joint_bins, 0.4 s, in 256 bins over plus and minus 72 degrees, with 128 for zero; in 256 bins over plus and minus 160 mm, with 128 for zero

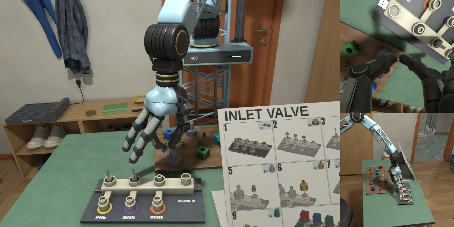R joints -9 48 -27 92 25 44 29, 789 -138 112, 3 -5 -100, 53 -84 6, 4, tips 0 -14 176, 30 111 168, 0 14 178, -30 111 167. Torso joints 555. Base. Camera 1335 -63 458, -90 -10 -42, -9 99 -6

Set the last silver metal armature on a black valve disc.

133 139 128 106 128 139 132 1 128 128 128 128 127 128 128 128 128 128 128 128 128 128 128 128
